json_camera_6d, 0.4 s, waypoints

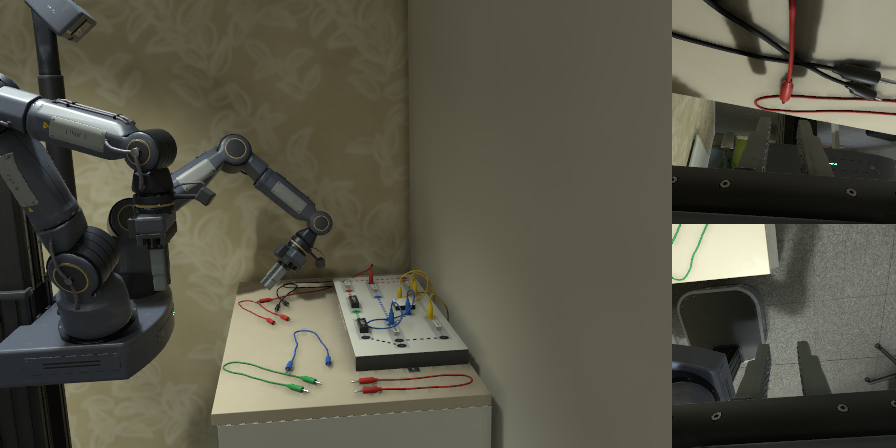R -298 97 1103, 4 98 20, 8 19 -98, 25. L -192 166 1804, -65 75 -14, 39 17 -91, 25. Base. Camera 1371, -3 -98 -20
{"right": {"position": [-0.298, 0.097, 1.103], "rotation": [0.996, -0.051, 0.075, 0.084, 0.194, -0.977], "gripper": 0.025}, "left": {"position": [-0.192, 0.166, 1.804], "rotation": [0.658, 0.639, 0.398, 0.385, 0.169, -0.907], "gripper": 0.025}, "base": [0.000, 0.000, 0.000]}

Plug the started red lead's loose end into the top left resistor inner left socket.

{"right": {"position": [-0.298, 0.097, 1.103], "rotation": [0.996, -0.051, 0.075, 0.084, 0.194, -0.977], "gripper": 0.025}, "left": {"position": [-0.193, 0.206, 1.811], "rotation": [0.631, 0.684, 0.366, 0.341, 0.179, -0.923], "gripper": 0.025}, "base": [0.000, 0.000, 0.000]}
